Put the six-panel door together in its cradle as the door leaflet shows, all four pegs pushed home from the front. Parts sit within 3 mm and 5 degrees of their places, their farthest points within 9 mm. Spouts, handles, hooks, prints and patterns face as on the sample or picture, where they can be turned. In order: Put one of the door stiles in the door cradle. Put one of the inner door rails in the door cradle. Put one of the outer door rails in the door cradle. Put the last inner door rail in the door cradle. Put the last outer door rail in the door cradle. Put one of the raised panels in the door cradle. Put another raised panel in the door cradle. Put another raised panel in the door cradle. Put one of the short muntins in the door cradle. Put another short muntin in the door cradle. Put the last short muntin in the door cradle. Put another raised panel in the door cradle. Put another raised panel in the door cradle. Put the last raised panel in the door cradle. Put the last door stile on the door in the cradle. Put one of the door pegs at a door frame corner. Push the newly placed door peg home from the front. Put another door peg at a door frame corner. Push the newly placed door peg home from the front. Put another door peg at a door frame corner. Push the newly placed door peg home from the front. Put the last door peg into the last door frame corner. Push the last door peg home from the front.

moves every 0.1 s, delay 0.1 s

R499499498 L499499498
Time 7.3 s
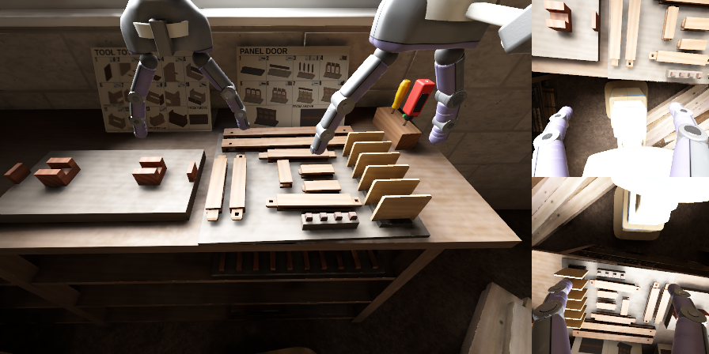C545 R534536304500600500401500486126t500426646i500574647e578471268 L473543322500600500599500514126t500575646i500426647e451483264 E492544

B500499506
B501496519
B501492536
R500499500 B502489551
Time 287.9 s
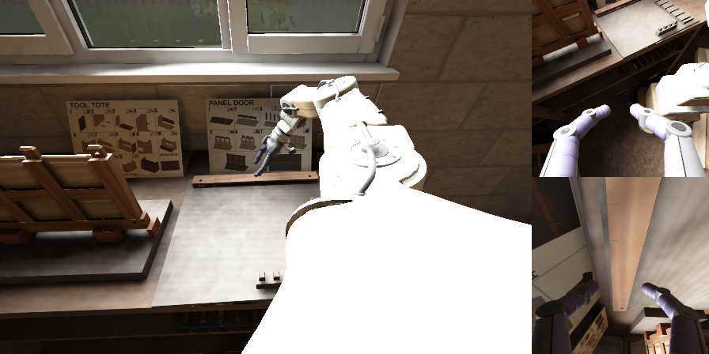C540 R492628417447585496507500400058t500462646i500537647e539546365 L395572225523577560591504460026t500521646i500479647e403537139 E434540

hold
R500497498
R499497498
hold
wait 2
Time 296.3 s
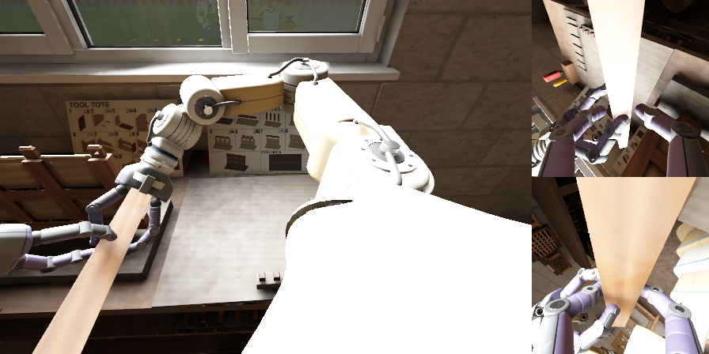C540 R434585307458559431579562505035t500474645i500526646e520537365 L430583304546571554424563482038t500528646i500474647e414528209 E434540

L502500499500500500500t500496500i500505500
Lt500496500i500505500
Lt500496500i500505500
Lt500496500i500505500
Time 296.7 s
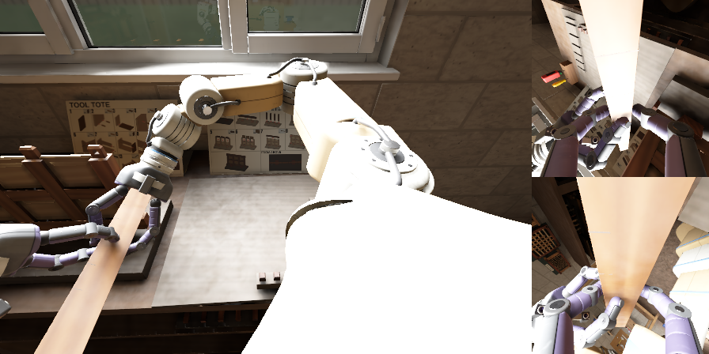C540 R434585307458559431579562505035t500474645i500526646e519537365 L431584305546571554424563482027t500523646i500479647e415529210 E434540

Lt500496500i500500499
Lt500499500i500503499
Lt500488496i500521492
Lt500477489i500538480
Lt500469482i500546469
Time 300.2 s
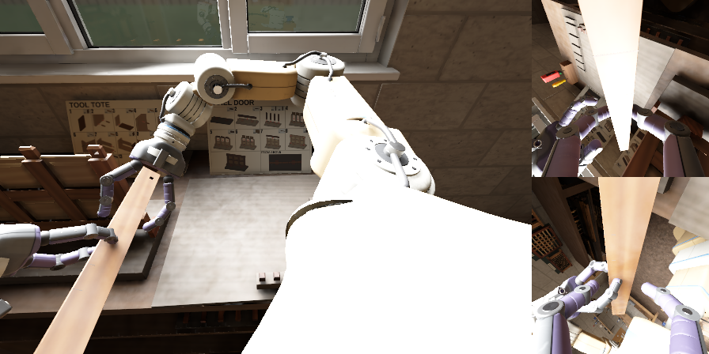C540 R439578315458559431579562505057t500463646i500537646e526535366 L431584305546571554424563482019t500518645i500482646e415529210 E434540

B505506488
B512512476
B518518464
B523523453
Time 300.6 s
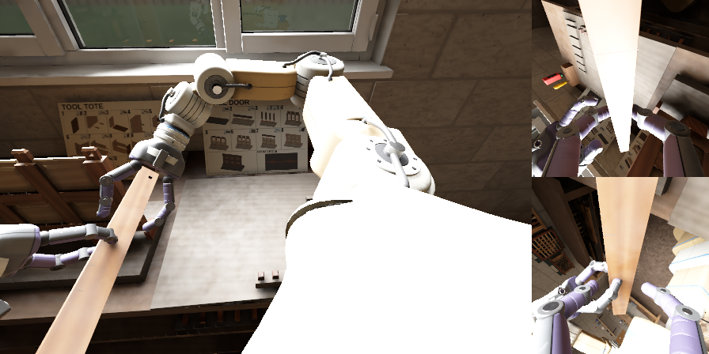C540 R438578315458559431578562505057t500463646i500537646e525535365 L430584305546571554424563482019t500518645i500482646e414529210 E434540

R500499498 B528527444
B533531435
B535533431
B537534426
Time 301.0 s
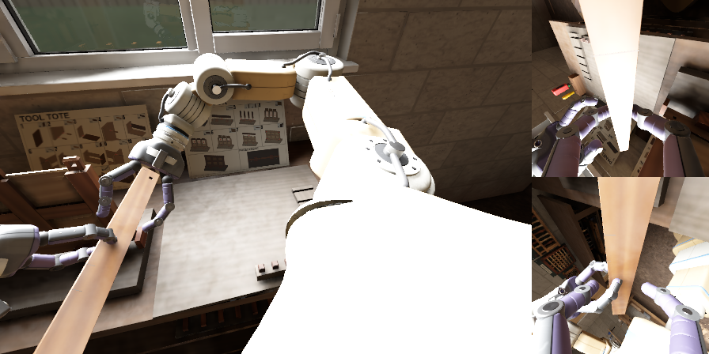C540 R438578315458559431579562505057t500463646i500537646e526535366 L430584305546571554424563482019t500518645i500482646e415529211 E434540

B539536423
B538535425
B537534427
B534532432
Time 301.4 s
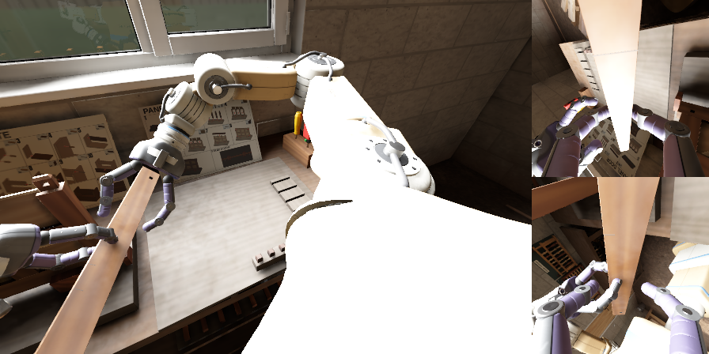C540 R439578316458559431579562505057t500463646i500537646e526535366 L431584305546571554424563482019t500518645i500482646e415529211 E434540

B530529439
B525524450
B520520460
B514514472
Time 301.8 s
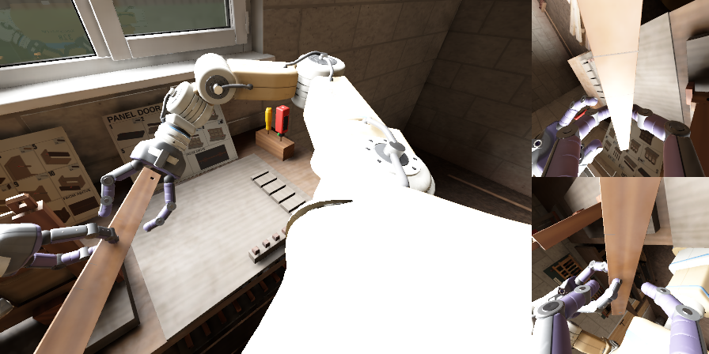C540 R439578316458559431579562505057t500463646i500537646e527535366 L431584305546571554424563482019t500518645i500482646e416529211 E434540

B508507485
B503504492
B501507489
B501515479
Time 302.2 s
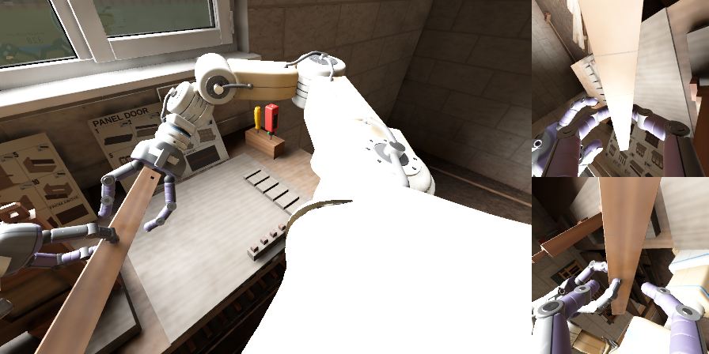C540 R439578316458559431579562505057t500463646i500537646e527535366 L431584305546571554424563482019t500518645i500482646e416529211 E434540

B503523466
B505531454
B507538444
B508544436
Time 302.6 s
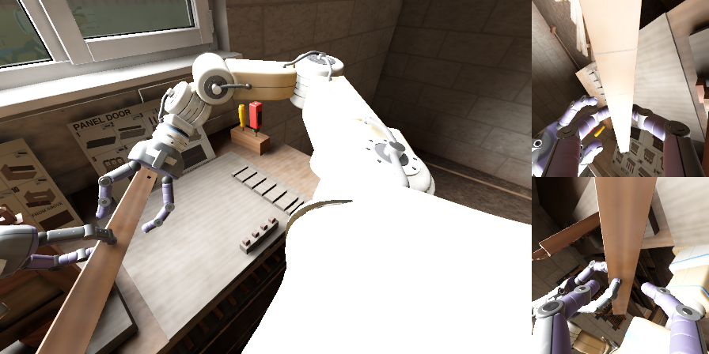C540 R438578315458559431579562505057t500463646i500537646e525535365 L430584304546571554424563482019t500518645i500482646e414529209 E434540

B509547429
B509549426
L501498498 B510551424
B510551425
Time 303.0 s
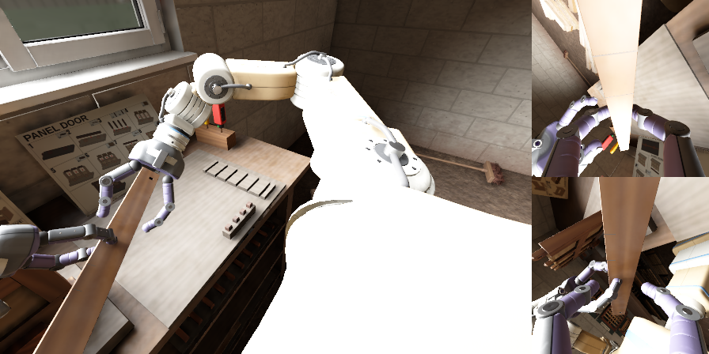C540 R439578315458559431579562505057t500463646i500537646e526535366 L430584305546571554424563482019t500518645i500482646e415529210 E434540

B509549428
B508546432
B508541439
B506536447
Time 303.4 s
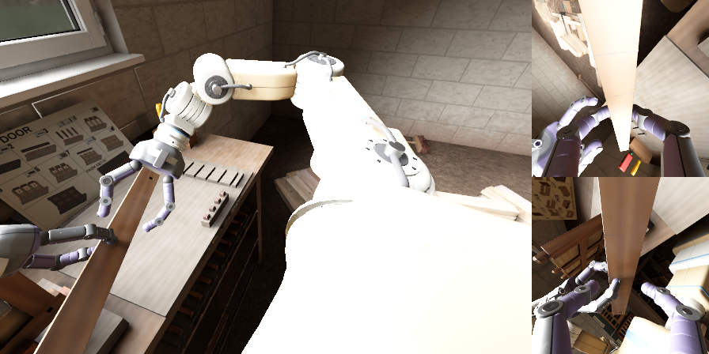C540 R439578316458559431579562505057t500463646i500537646e526535366 L431584305546571554424563482019t500518645i500482646e415529211 E434540

B505531455
B504522467
B502514479
hold
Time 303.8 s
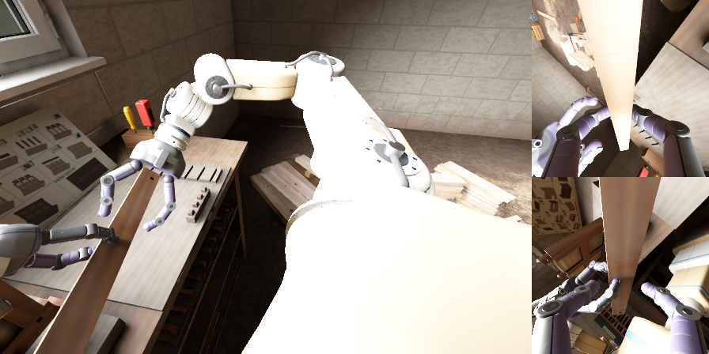C540 R439578316458559431579562505057t500463646i500537646e527535366 L431584305546571554424563482019t500518645i500482646e415529212 E434540

hold
hold
hold
hold
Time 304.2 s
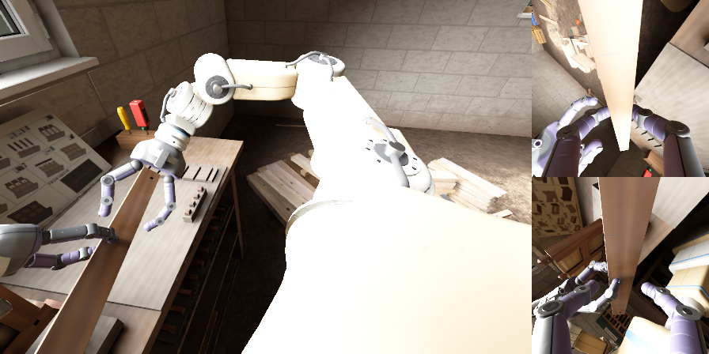C540 R439578316458559431579562505057t500463646i500537646e526535365 L431584305546571554424563482019t500518645i500482646e415529210 E434540

hold
hold
hold
E501499
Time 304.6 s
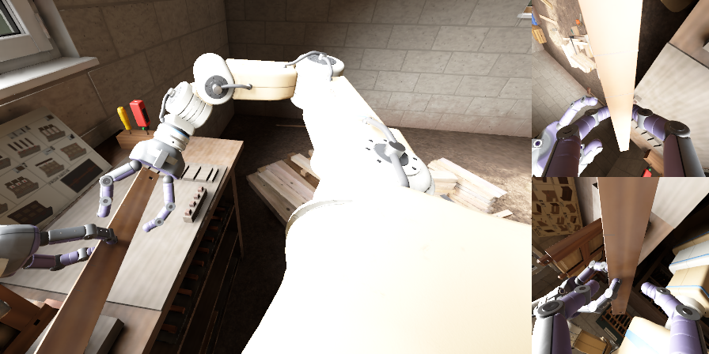C540 R439578315458559431579562505057t500463646i500537646e526535366 L431584305546571554424563482019t500518645i500482646e415529210 E434540

E513499
E535498
E565496
E595494
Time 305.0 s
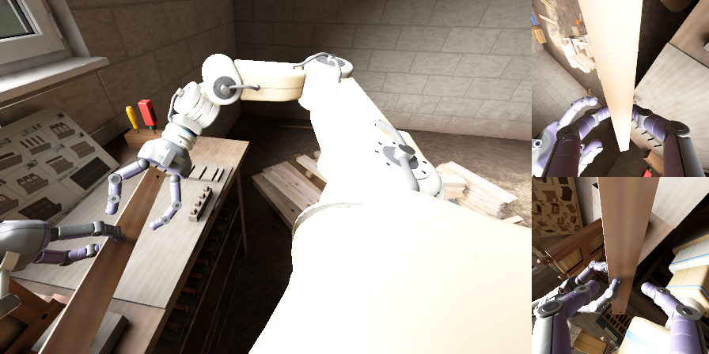C540 R443578318455559433579562501057t500463646i500537646e533535364 L435584308549571551424563486019t500518645i500482646e414529215 E437540

E622492
E643491
E658491
E664490
